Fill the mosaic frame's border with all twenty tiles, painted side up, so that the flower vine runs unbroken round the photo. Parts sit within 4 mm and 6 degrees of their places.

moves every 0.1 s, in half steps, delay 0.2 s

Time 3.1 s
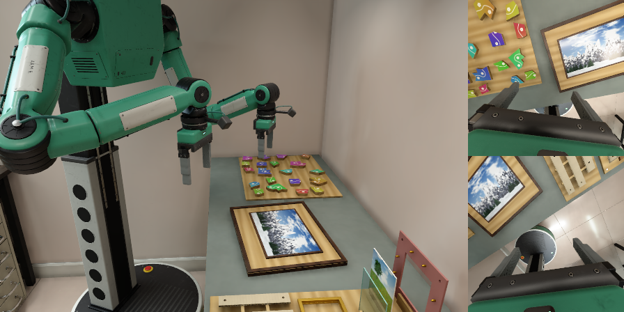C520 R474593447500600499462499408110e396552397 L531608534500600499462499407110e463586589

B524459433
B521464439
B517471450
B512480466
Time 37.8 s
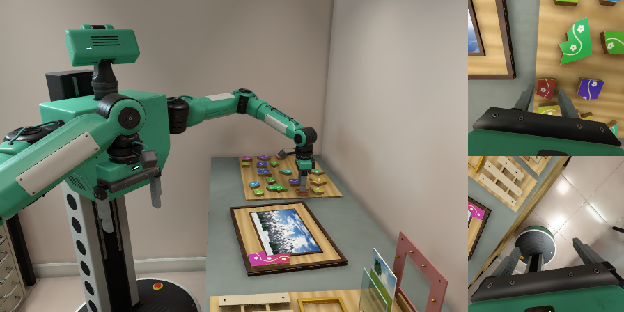C520 R449593402500600499440499420110e381578354 L569654561500600500503500600051e509576630

hold
hold
hold
L497496497
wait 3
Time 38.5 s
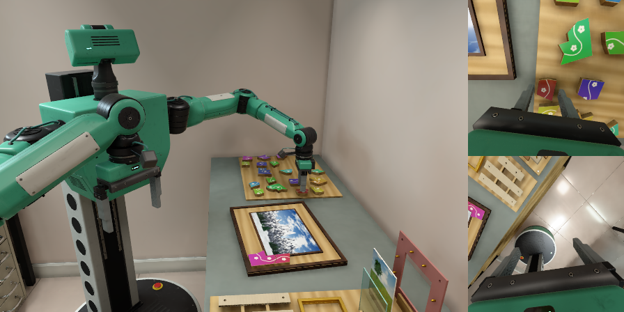C520 R449593402500600499440499420110e381578354 L569653561500600500503500600051e509576630

L502508499
L504520500
L504526500
L500522500
L498512501
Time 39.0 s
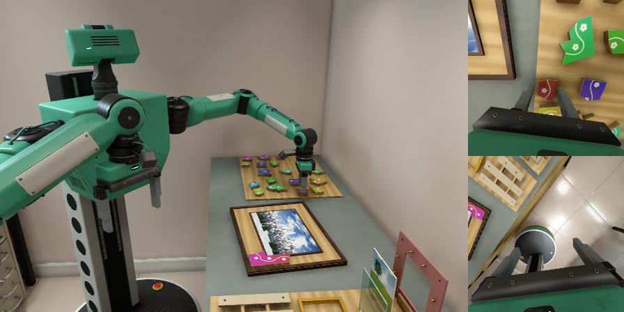C520 R449593402500600499440499420110e381578354 L570656561500600500503500600051e510577629

hold
hold
L497498499500500500477
hold
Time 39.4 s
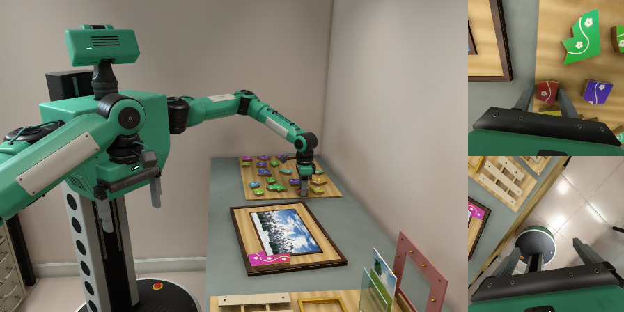C520 R449593402500600499440499420110e381578354 L570659561500600500503500600051e511577628

hold
hold
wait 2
L497482499
L497466499
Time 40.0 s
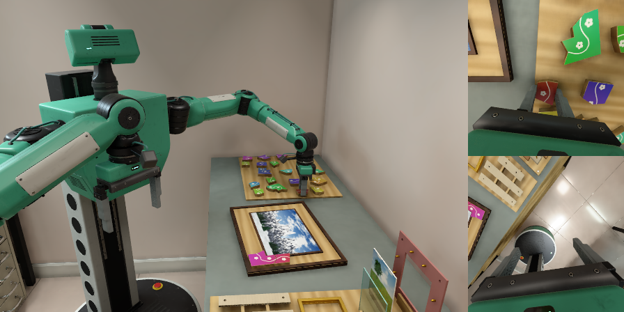C520 R449593402500600499440499420110e381578354 L570659561500600500503500600038e511577628

L497458493500492500500
L495460483500484500500
L489466463500468500500
L487472447500454500500
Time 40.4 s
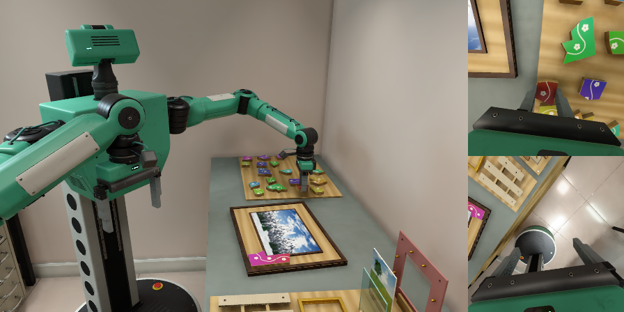C520 R449593402500600499440499420110e381578354 L569652559500600500498500600038e510576629

L484480431500442500500e533504471
L483488423500434500500e538504462
L481492419500430500500
L482496421500428500500
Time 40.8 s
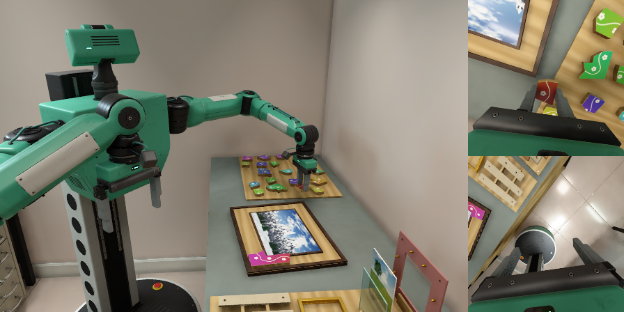C520 R449593402500600499440499420110e381577354 L567648546500600500460500592038e516577623

L482498421500428500500
L480498422500430500500
L479498420500430500500
L481498419500428500500e540510440
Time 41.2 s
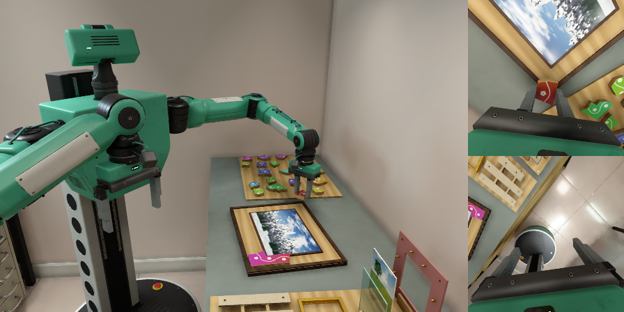C520 R449593402500600499440499420110e381577354 L563648530500600500420500560038e524580614

L481498419500428500500e539506438
L482498421500430500500
L482498421500430500500
L482496421500428500500
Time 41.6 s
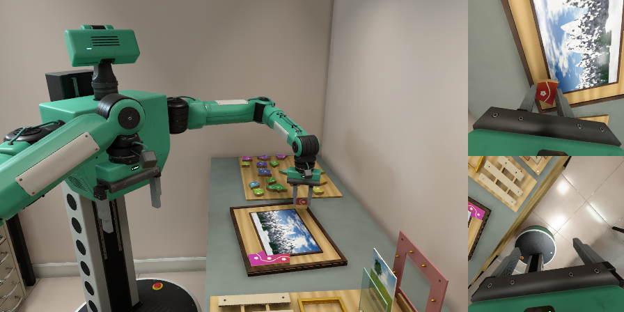C520 R449593402500600499440499420110e381578354 L559648513499600500401499514038e531582602

L482498421499428498500
L482498421499428498500
L482498421500428500500
L480498422500428500500
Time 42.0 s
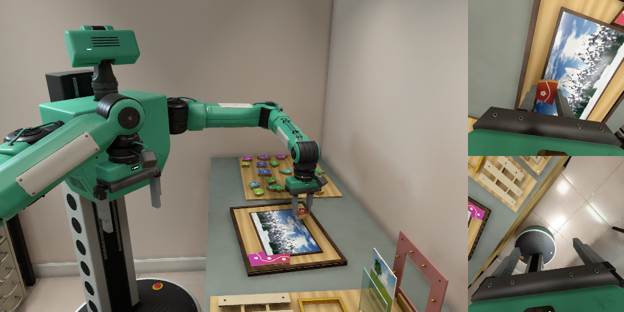C520 R449593402500600499440499420110e381578354 L556648496500600500407500463038e537585588

L480498422500430500500e520504422
L482498421500430500500
L482498421499430498500
L480500422499428498500
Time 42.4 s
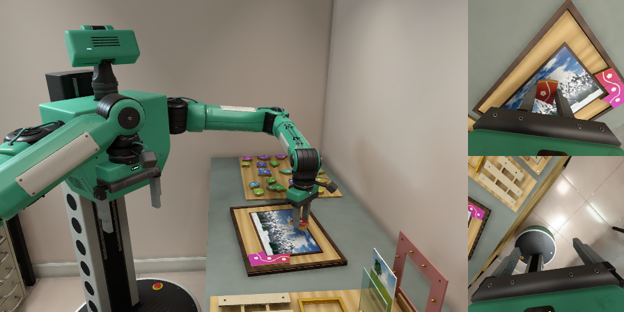C520 R449593402500600499440499420110e381577354 L553648480500600500437500423038e541586572

L482500421500428500500
L483504423500430500500
L483508429499436498500
L486512441499446498500e497512436
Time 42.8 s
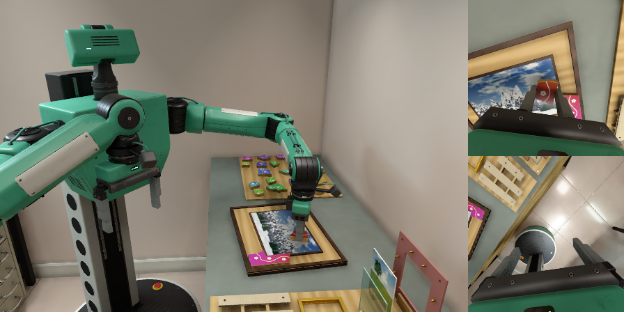C520 R449593402500600499440499420110e381577354 L549648463499600501483500402038e542589556

L491516458497460499500e497510456
L494518474498474501500e497508471
L496512491e498508484
hold
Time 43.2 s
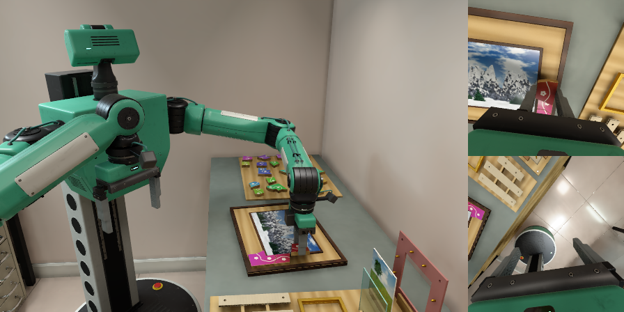C520 R449593402500600499440499420110e381577354 L547652453500600500513500401038e542591547

L498498501499500498500
hold
hold
hold
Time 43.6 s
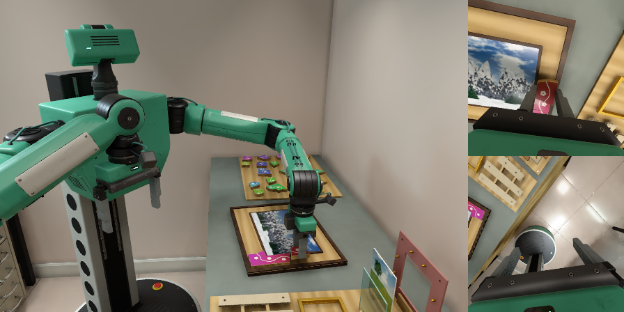C520 R449593402500600499440499420110e381577354 L547652453500600500515500401038e542592546

hold
L500498504
hold
hold
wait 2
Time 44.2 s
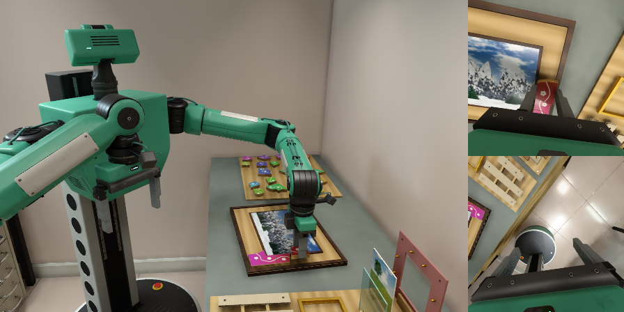C520 R449593402500600499440499420110e381577354 L547652453500600500514500401038e542592547

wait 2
L498506501
L498512501
L496518502
L496516502
L496516502
L496514502
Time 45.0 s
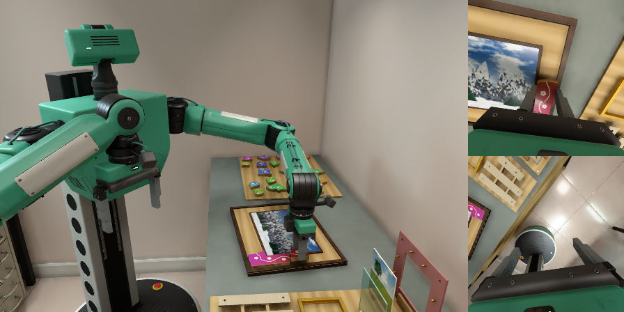C520 R449593402500600499440499420110e381577354 L546655453500600500514500401038e541593547

hold
hold
hold
hold
